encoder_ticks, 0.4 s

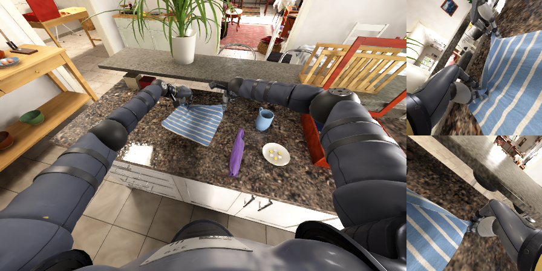R joints 86 29 -103 68 58 -52 71, 723 -186 45, 3 10 -99, 97 -24 1, 0, tips 16 38 126, 24 51 126, 7 49 126, -10 43 56, -22 42 51. L joints 71 5 -66 30 95 -41 -57, 767 15 44, 27 -11 -96, -47 85 -23, 0, tips 13 -35 125, 23 -46 124, 8 -51 127, -10 -43 56, -22 -42 51. Torso joints 753. Base. Head -6 52. Camera 125 -8 548, 62 -6 -78, -10 -100 0
3025,2379,879,2824,2711,1461,2854,0,16,38,126,24,51,126,7,49,126,-10,43,56,-22,42,51,2861,2104,1299,2392,3124,1576,1398,0,13,-35,125,23,-46,124,8,-51,127,-10,-43,56,-22,-42,51,753,0,0,2048,1983,2636

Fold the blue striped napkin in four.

3020,2394,884,2813,2720,1473,2827,0,16,53,121,22,45,124,6,42,123,-11,43,56,-22,42,51,2857,2085,1304,2382,3118,1594,1396,0,16,-53,119,21,-40,122,6,-42,122,-10,-43,56,-22,-42,51,753,0,0,2048,1984,2636
